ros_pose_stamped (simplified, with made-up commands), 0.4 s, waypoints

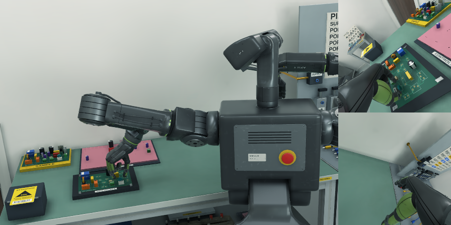R 459 -38 1053, 0 0 -100, 97 -26 0, 96, tips 15 -12 123, 21 106 124, 4 106 125, -13 107 122, -28 104 102. L 192 537 867, 2 -3 -100, 33 -94 3, 13, tips 15 -27 124, 15 -67 125, 7 -44 72, -10 -41 65, -22 -40 58. Base. Camera -1204 83 1559, 94 17 -30, 15 -99 -7
right_pose: {position: {x: 0.4589, y: -0.0382, z: 1.0534}, orientation: {x: 0.793, y: 0.609, z: -0.001, w: 0.001}}
right_gripper: {position: 0.0960}
right_thumb: {thumb_x: 0.0150, thumb_y: -0.0120, thumb_z: 0.1231}
right_index: {index_x: 0.0211, index_y: 0.1056, index_z: 0.1242}
right_middle: {middle_x: 0.0040, middle_y: 0.1063, middle_z: 0.1253}
right_ring: {ring_x: -0.0125, ring_y: 0.1067, ring_z: 0.1216}
right_little: {little_x: -0.0281, little_y: 0.1044, little_z: 0.1022}
left_pose: {position: {x: 0.1923, y: 0.5370, z: 0.8671}, orientation: {x: 0.986, y: 0.166, z: 0.006, w: 0.015}}
left_gripper: {position: 0.0130}
left_thumb: {thumb_x: 0.0154, thumb_y: -0.0274, thumb_z: 0.1243}
left_index: {index_x: 0.0149, index_y: -0.0669, index_z: 0.1251}
left_middle: {middle_x: 0.0065, middle_y: -0.0438, middle_z: 0.0725}
left_ring: {ring_x: -0.0096, ring_y: -0.0409, ring_z: 0.0647}
left_little: {little_x: -0.0219, little_y: -0.0402, little_z: 0.0579}
base: {forward: 0.0000, left: 0.0000, turn_left: 0.000}

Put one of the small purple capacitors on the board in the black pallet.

right_pose: {position: {x: 0.4585, y: -0.0387, z: 1.0536}, orientation: {x: 0.793, y: 0.609, z: -0.001, w: 0.000}}
left_pose: {position: {x: 0.2360, y: 0.5395, z: 0.8992}, orientation: {x: 1.000, y: 0.014, z: 0.003, w: 0.016}}
left_gripper: {position: 0.0129}
left_thumb: {thumb_x: 0.0153, thumb_y: -0.0275, thumb_z: 0.1243}
left_index: {index_x: 0.0147, index_y: -0.0666, index_z: 0.1251}
left_middle: {middle_x: 0.0065, middle_y: -0.0438, middle_z: 0.0745}
left_ring: {ring_x: -0.0096, ring_y: -0.0399, ring_z: 0.0657}
left_little: {little_x: -0.0210, little_y: -0.0386, little_z: 0.0594}
base: {forward: 0.0000, left: 0.0001, turn_left: 0.000}
